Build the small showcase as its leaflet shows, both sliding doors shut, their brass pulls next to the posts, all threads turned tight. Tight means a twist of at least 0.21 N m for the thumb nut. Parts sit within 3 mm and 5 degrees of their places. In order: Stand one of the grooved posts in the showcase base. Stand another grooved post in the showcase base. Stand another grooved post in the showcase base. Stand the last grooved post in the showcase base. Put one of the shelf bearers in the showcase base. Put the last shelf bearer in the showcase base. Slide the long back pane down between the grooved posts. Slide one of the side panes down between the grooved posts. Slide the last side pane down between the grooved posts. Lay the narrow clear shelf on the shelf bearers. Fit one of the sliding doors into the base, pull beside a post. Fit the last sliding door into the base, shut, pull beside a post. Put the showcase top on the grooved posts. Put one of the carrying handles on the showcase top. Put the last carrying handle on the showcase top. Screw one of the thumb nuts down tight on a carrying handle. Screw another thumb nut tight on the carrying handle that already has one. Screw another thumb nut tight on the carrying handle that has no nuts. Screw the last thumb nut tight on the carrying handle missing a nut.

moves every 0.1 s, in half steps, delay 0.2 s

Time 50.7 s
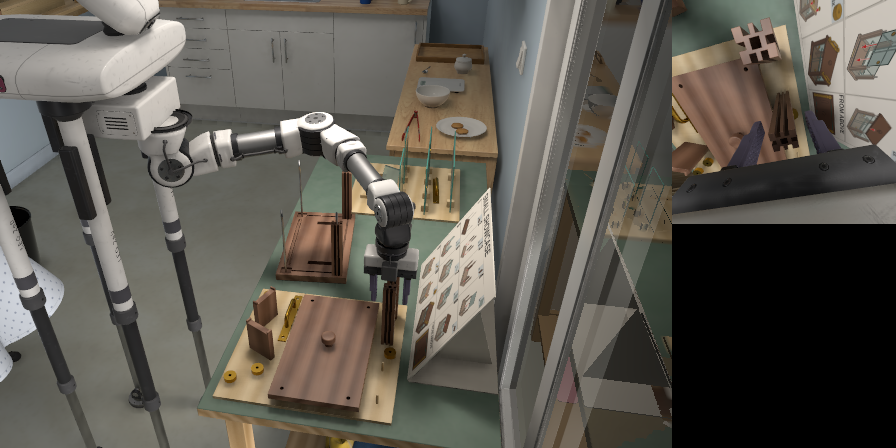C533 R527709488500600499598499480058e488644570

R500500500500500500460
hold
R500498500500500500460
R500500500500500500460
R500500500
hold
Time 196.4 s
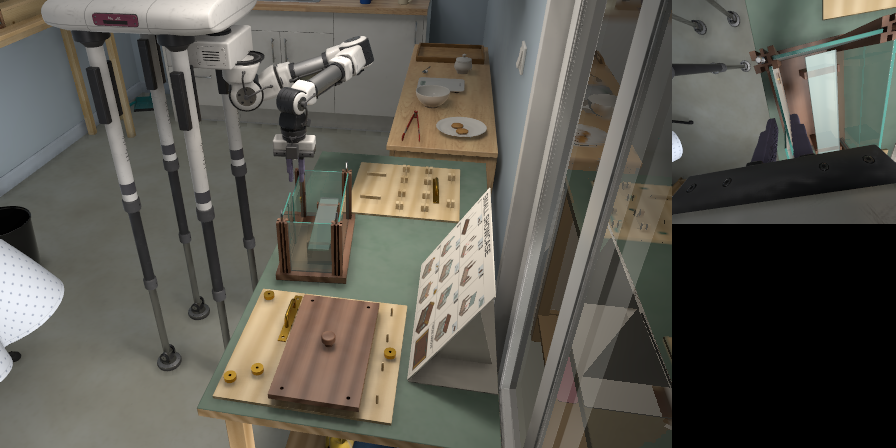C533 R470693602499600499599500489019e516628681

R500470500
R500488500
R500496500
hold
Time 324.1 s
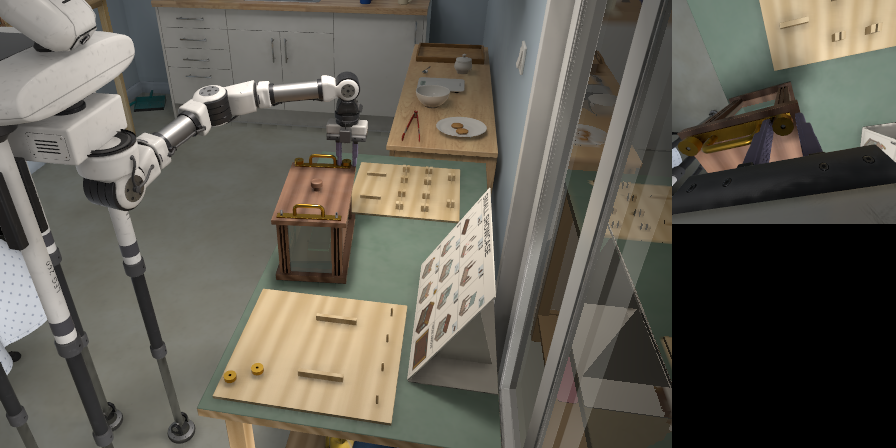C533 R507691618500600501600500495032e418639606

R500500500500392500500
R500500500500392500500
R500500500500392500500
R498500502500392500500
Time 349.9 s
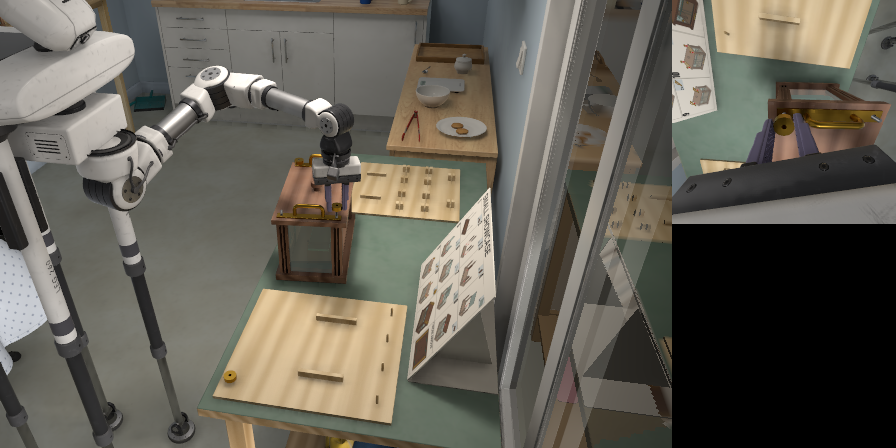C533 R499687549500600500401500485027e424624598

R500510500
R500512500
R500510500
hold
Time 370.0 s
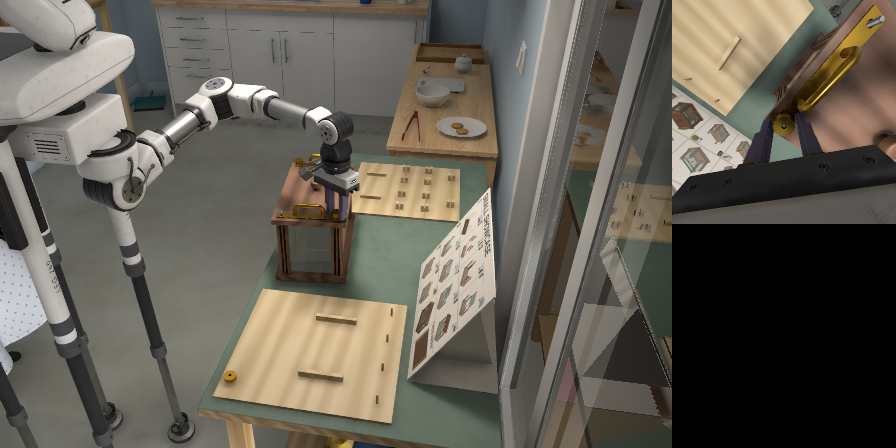C533 R499691549500600499422501563032e424632600

R500500498500392500500
R500500500500394500482
R500500500500414500500
R500500500500438500500
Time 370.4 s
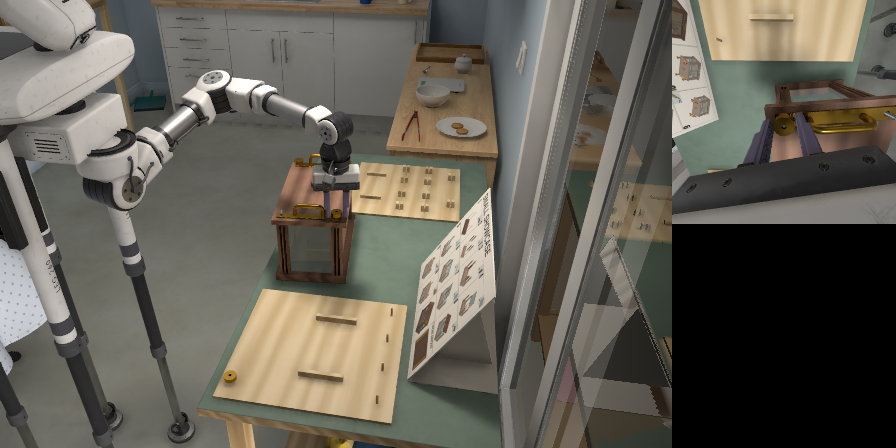C533 R499691549500600499401500486032e424627600

R500500500500466500500
R500500500500492500500
R500500500500514500500
R500500500500534500500
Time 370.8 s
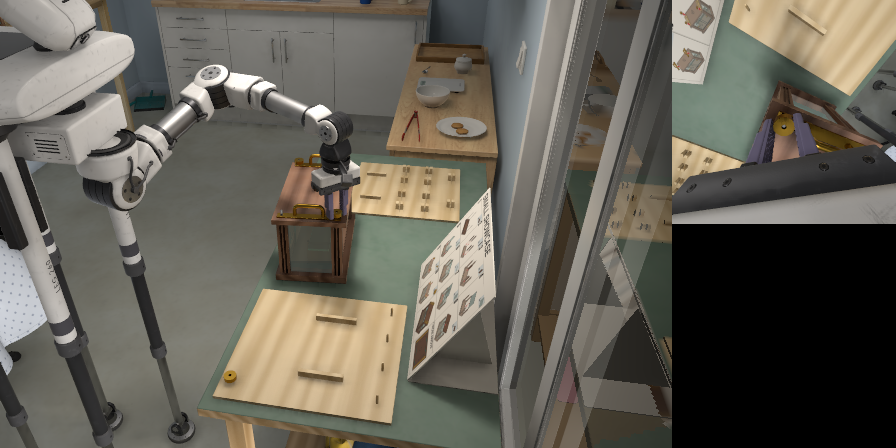C533 R499691549501600499414500449027e423623598

R500500500500566500500
R500500500500594500500
R500500500500606500500
R500500500500608500500e505532508
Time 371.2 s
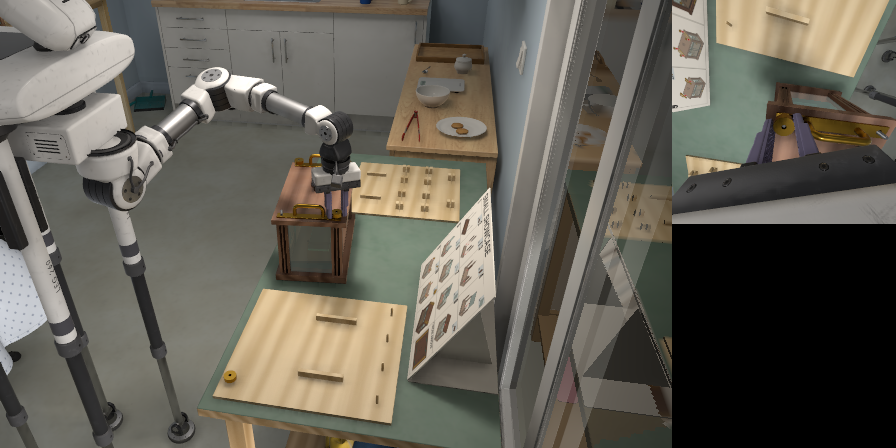C533 R499691549501600499401501484027e423625599

R500500500500608500500
R500500500500608500500
R500500500500610500500
R500500500500610500500
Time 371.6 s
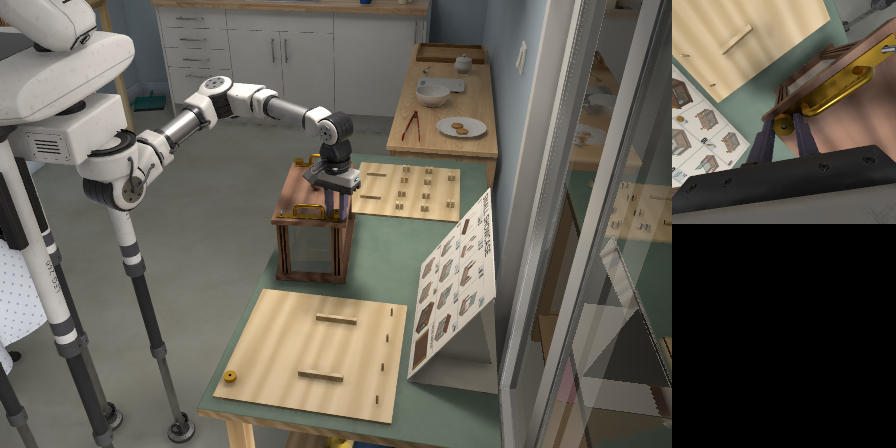C533 R499691549501600499421501561027e424631600

R500500502500608500500
R500500502500608500500
R502500500500608500500
R502500500500608500500
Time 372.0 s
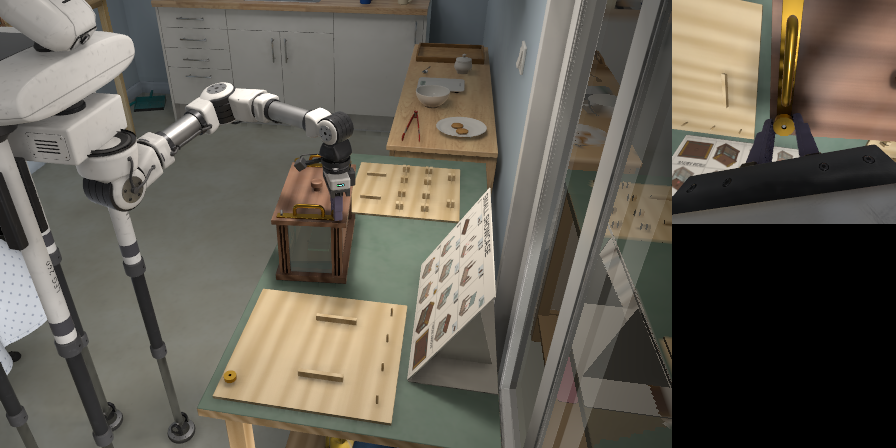C533 R499691549500600499491501600027e425635601

R502498500500608500500
R502498500500608500500
R502498500500608500500
R502498500500608500500
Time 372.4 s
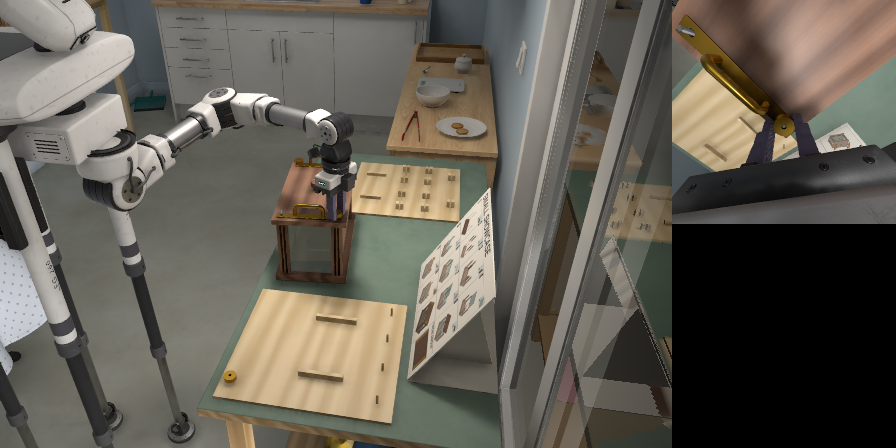C533 R499691548500600500567500575027e426639601

R502498500500608500500
R502498500500610500500
R502498500500610500500
R502498500500608500500
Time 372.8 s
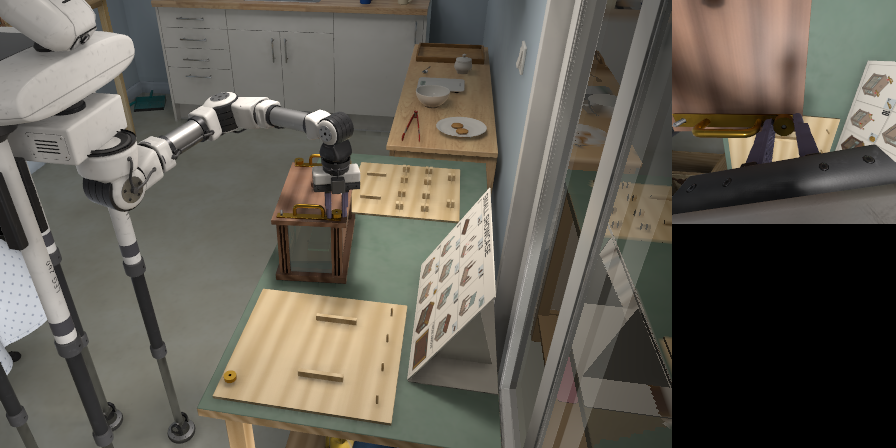C533 R499691548500600500600500502027e426642602

R502498500500608500500
R502498500500608500500
R502498500500608500500
R502498500500608500500
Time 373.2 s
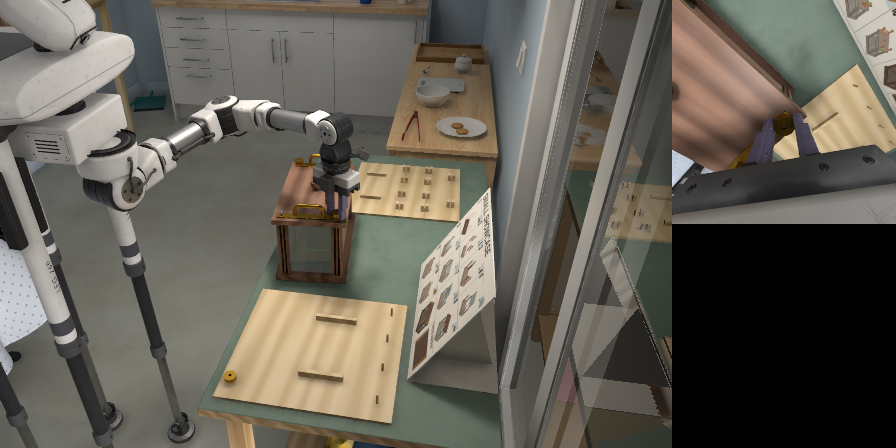C533 R499691548501600500569499428027e426644602

R502498500500610500500
R502498498500606500510
R500498500500586500505
R500498500500562500500
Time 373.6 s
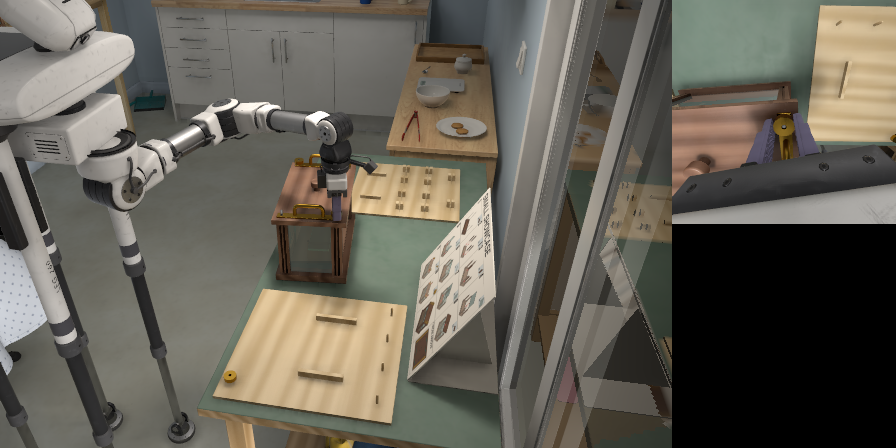C533 R499691548501600500495500400027e427646602

R500498500500534500500
hold
hold
hold
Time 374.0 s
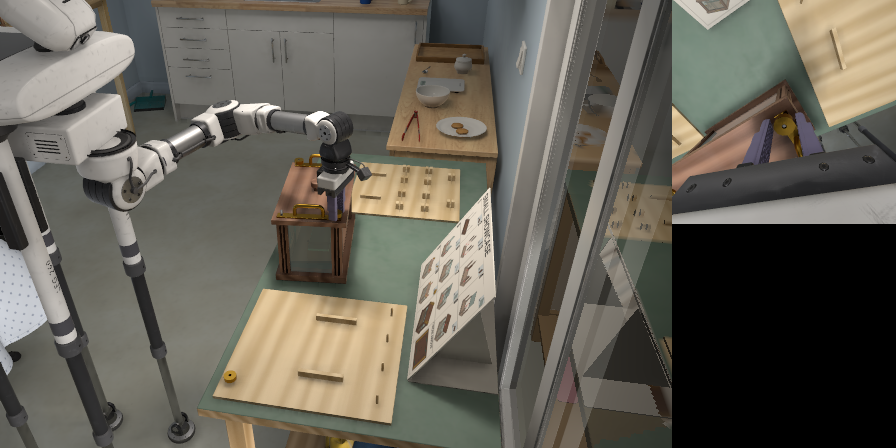C533 R499691548501600500457500410032e427647602

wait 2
R500500500500484500500
R502502500500464500500e504504498
R502502500500436500500
R500500500500410500500
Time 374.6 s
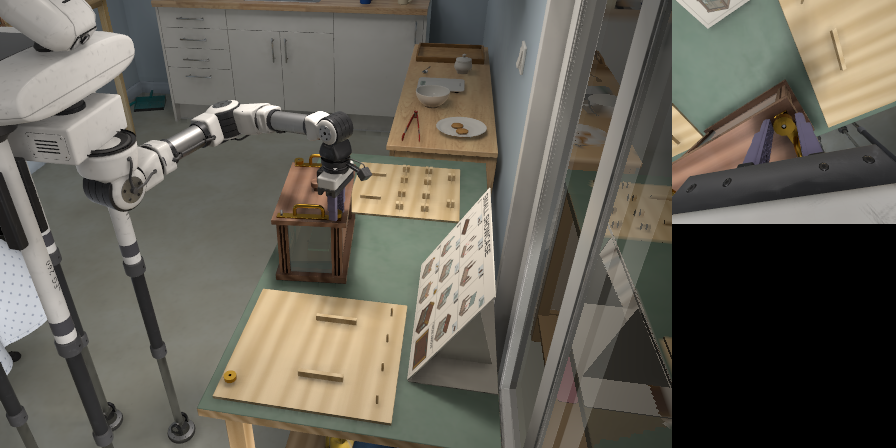C533 R499691548501600500461500408032e427647602

R500500500500398500500
R500500500500396500500
R500500500500396500500
R500500500500398500500
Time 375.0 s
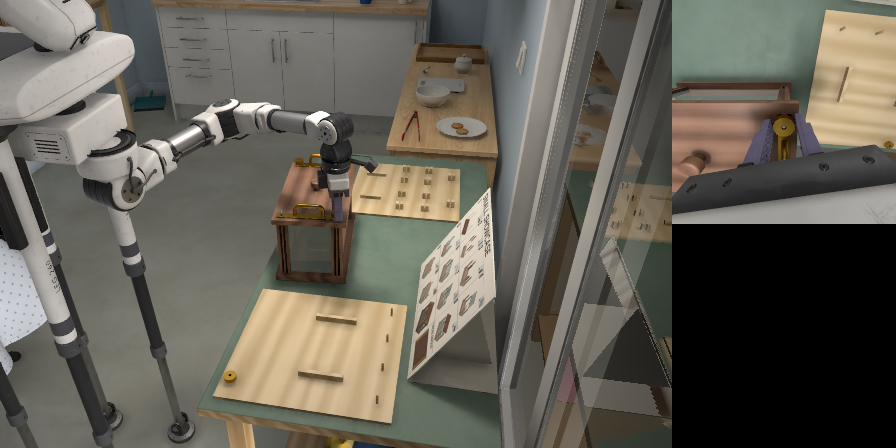C533 R499691548501600500512500401032e427646602

R500500500500398500500e500498500
R500500500500396500500
R500500500500396500500
R500500500500396500500
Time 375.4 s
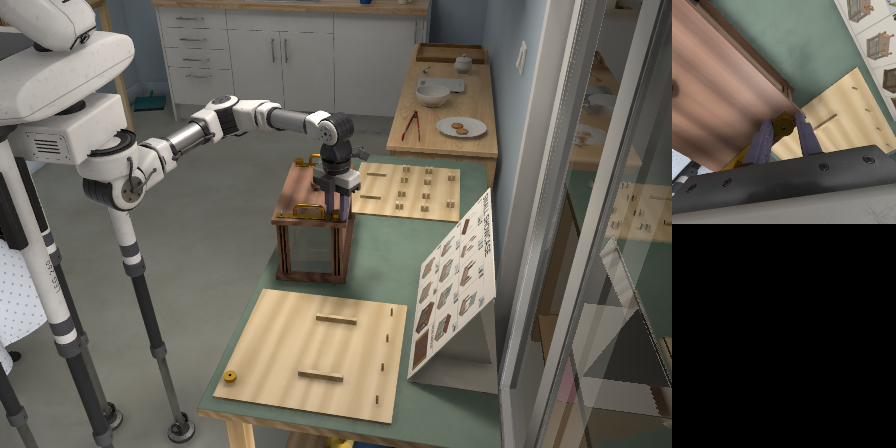C533 R499691548500600500584500446032e427644602

R500500502500396500500
R500498502500396500500
R500498500500396500500
R498500500500398500500
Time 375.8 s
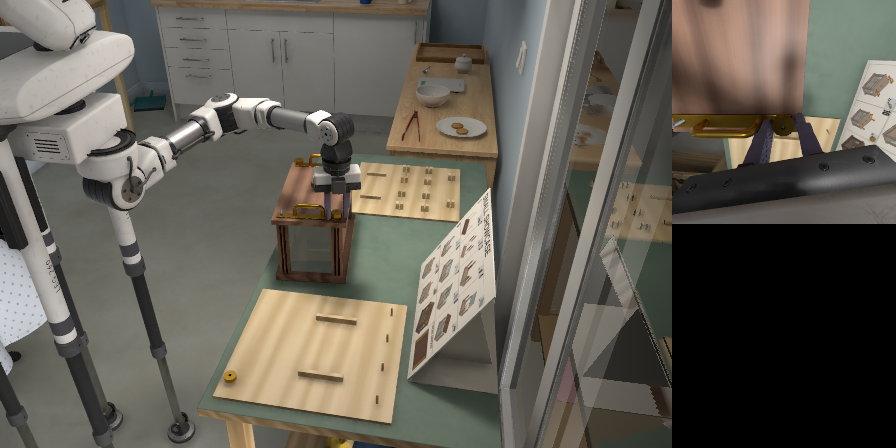C533 R499692548500600500599500512032e426642602

R498500500500398500500
R500500500500396498500
R500500500500396498500e496492500
R500500500500396500500
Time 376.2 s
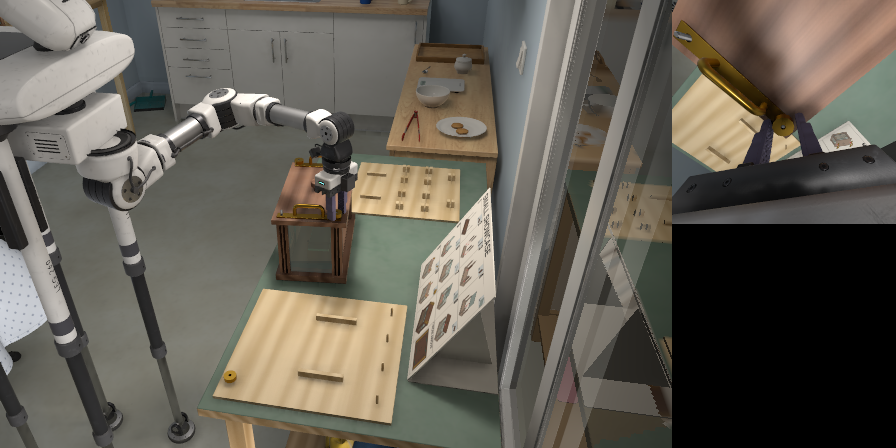C533 R499691549500600500554500584032e426639601

R500500500500396500500
R500500500500396500500
R498500500500396500500
R500500500500396500500
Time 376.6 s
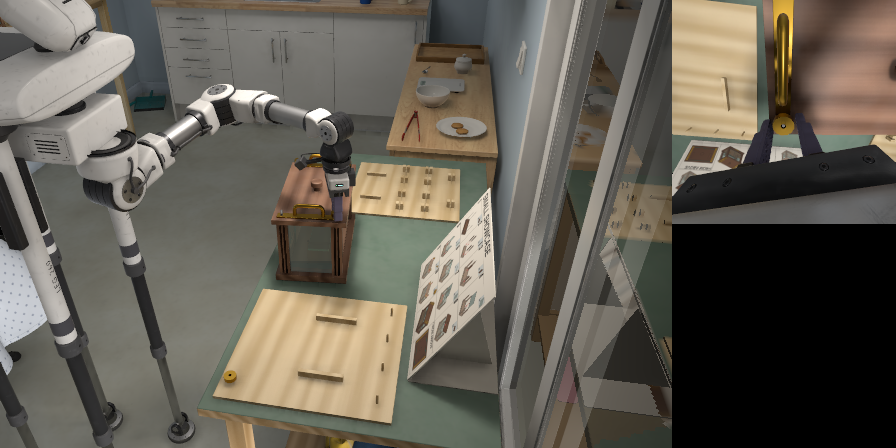C533 R499691549501600499478501598032e425636601

R500500500500398500500
R500498500500398500500e498484496
R500500500500396500500
R500500500500400500482
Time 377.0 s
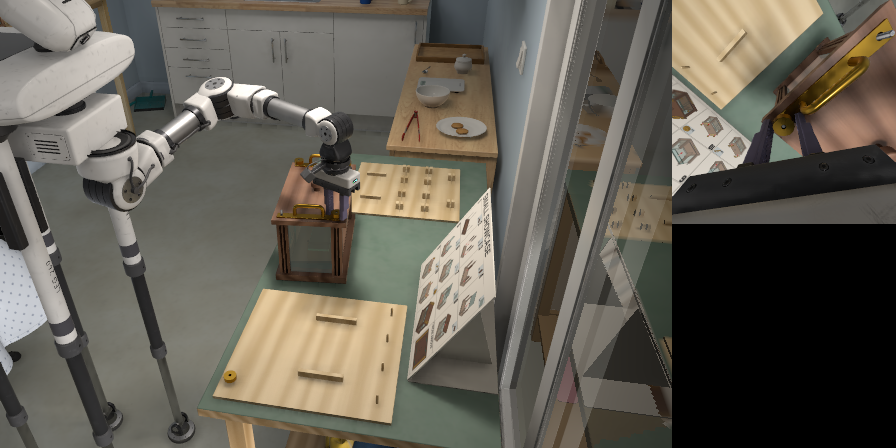C533 R499691549501600499415501553032e424631600

R500500498500418500500
R500500500500438500500
R500500500500466500500
hold
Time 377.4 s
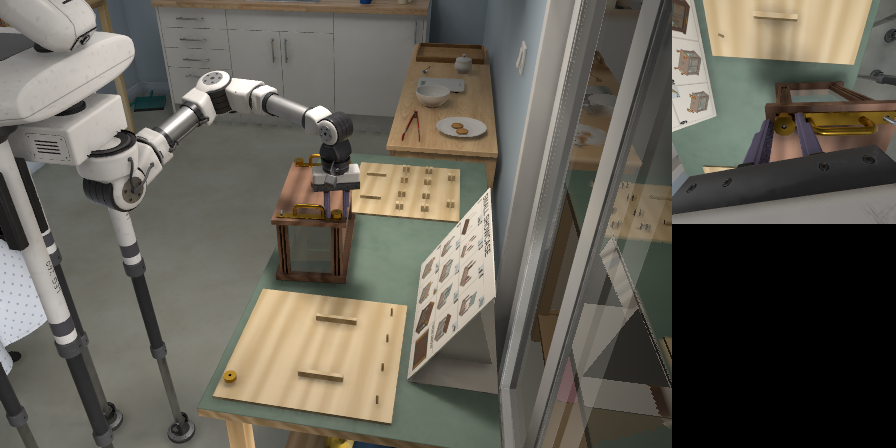C533 R499691549501600500401501485032e424627599

hold
R500500500500516500500
R500500500500536500500
R500500500500566500500
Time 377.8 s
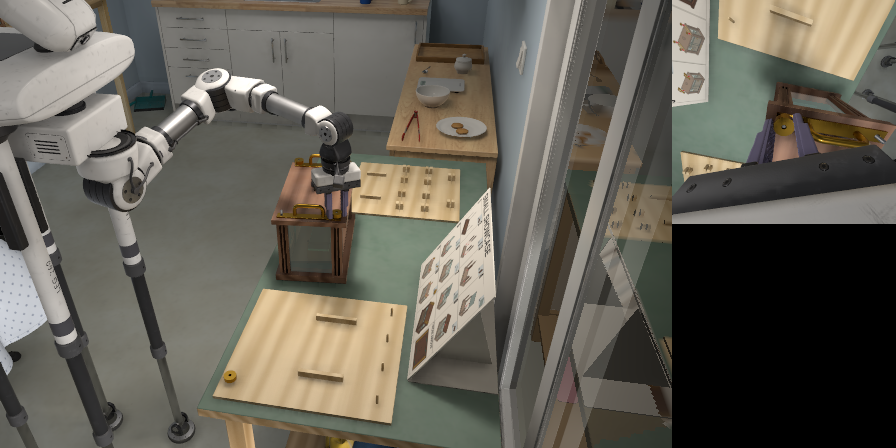C533 R499691549501600500405501470026e423626599

R500500500500594500500
R500500500500606500500
R500500500500608500500e505530508
R500500500500608500500
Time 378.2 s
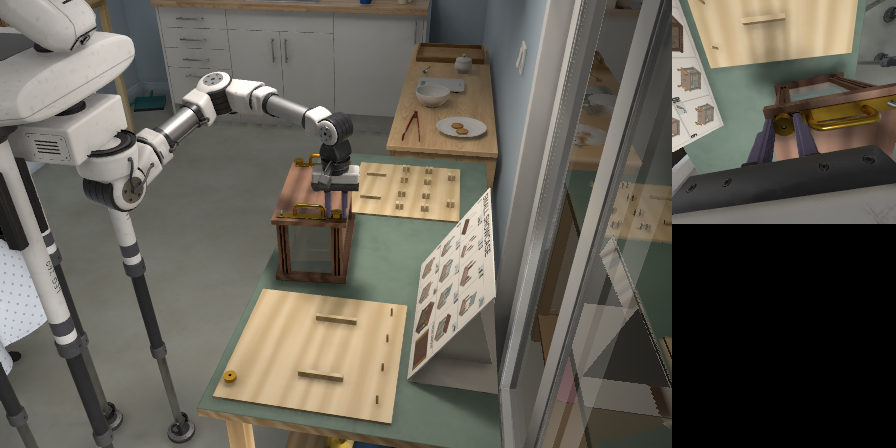C533 R499691549501600500401501517026e424629600

R500500500500608500500
R500500500500608500500
R500500500500608500500
R500500500500608502500
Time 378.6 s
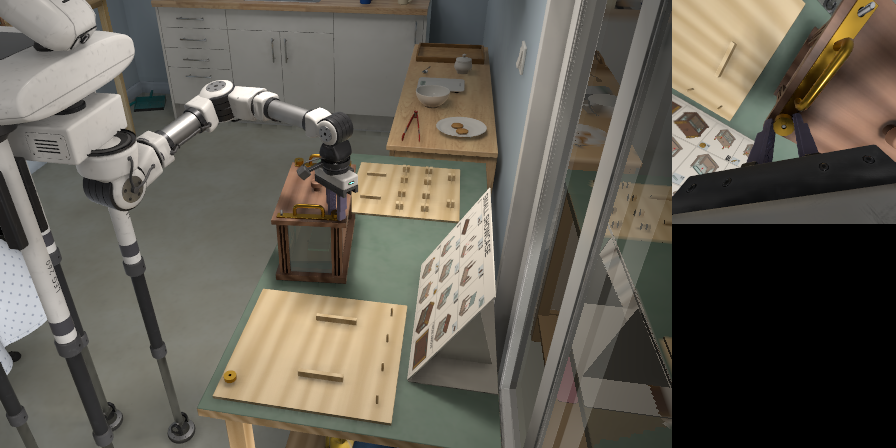C533 R499691549501600500445501583026e425634601

R500500500500604502500
R500500502500586500500
R500500502500566500500
R500500500500552500500
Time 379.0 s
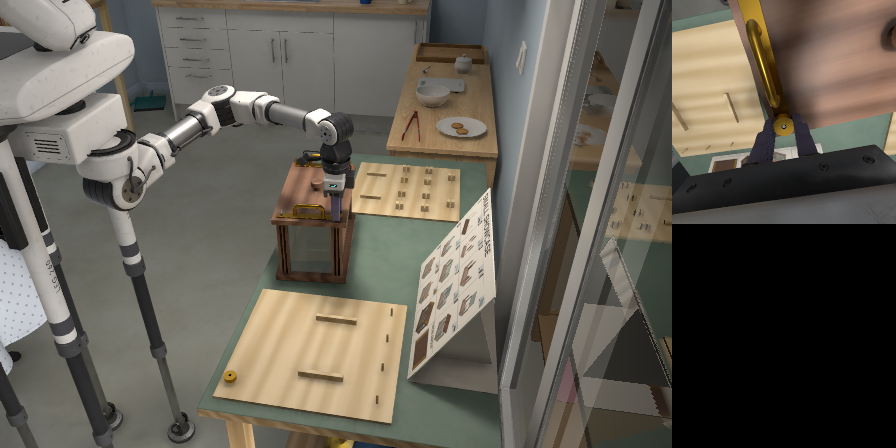C533 R499691548500600500513500599025e425638601

R500500500500546500500
R502500500500546500500
R502500500500546500500
R502500502500544500500
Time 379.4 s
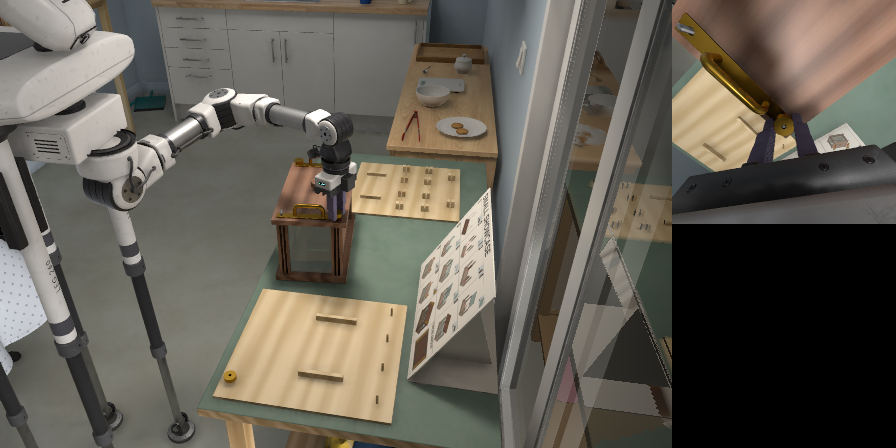C533 R499691548501600500561500579025e426640602

R502498502500544500500
R502498502500544500500
R502498500500544500500
R502498500500544500500
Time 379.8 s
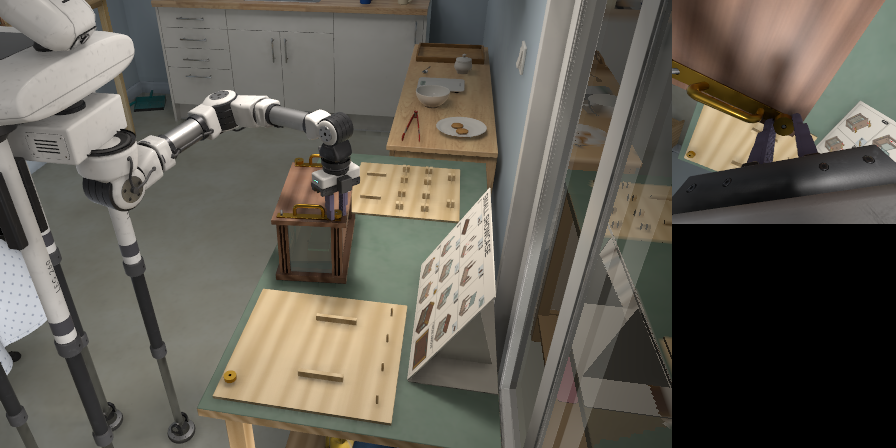C533 R499692548501600500585500553025e426641602

R502498500500544500500
R502498500500544500500
R502498500500544500500
R502498500500544500500
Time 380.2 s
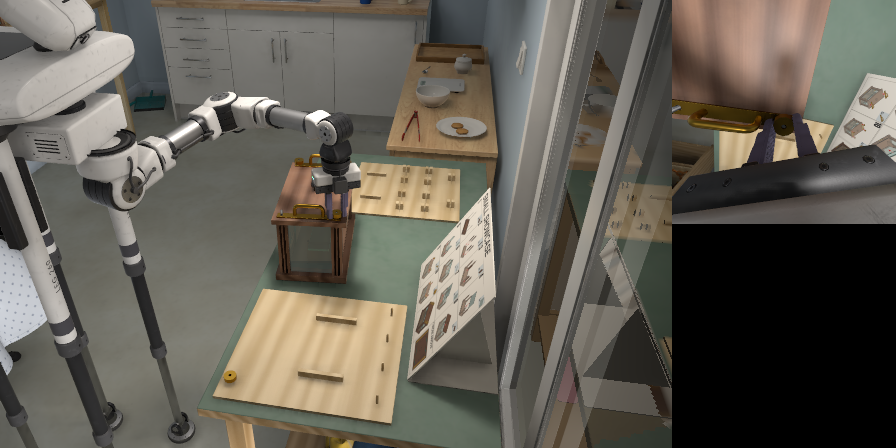C533 R499692548501600500597500522025e426642602

R502498500500544500500
R502498500500544500500
R502498500500544500500
R502498500500544500500
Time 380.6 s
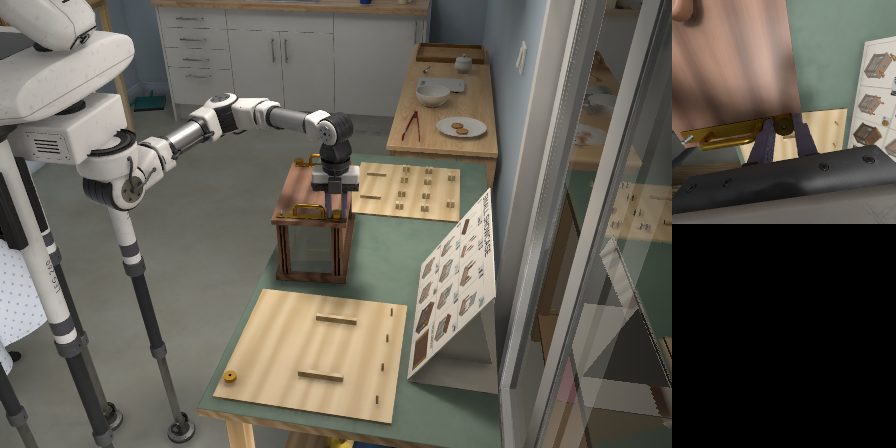C533 R499692548501600500599499489025e426643602

R502498500500546500500
R502498500500546500500
R502498500500542500500
R502498500500532500500e502510500
